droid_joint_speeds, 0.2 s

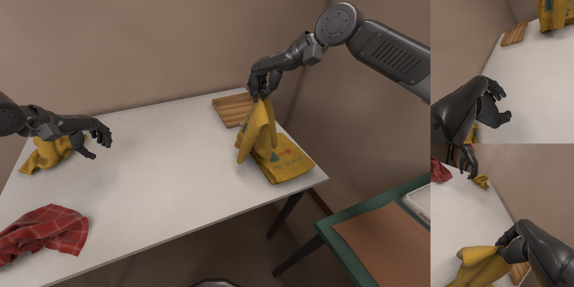R joints 103 41 -82 84 107 -64 -17, 560 -121 1068, 5 8 -100, 50 86 9, 0, tips 13 41 124, 23 51 126, 6 53 126, -13 47 122, -28 49 109. L joints 103 80 -95 114 86 -56 11, 460 330 962, 0 0 -100, -91 42 0, 32, tips 15 -23 124, 21 -70 125, 4 -71 125, -13 -71 121, -28 -73 109. Torso joints 257. Base. Head 0 42. Camera 111 1 1347, 69 0 -72, 0 -100 0

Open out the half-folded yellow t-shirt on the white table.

[0.00, 0.00, 0.00, 0.00, 0.00, 0.00, 0.00, 1.00, 0.000, 0.000, 0.000, 0.000, 0.000, 0.000, 0.000, 0.000, 0.000, 0.000, 0.000, 0.000, 0.000, 0.000, 0.000, 0.00, 0.00, 0.00, 0.00, 0.00, 0.00, 0.00, 0.66, 0.000, 0.000, 0.000, 0.000, 0.000, 0.000, 0.000, 0.000, 0.000, 0.000, 0.000, 0.000, 0.000, 0.000, 0.000, 0.000, 0.000, 0.000, 0.00, 0.00, 0.00]
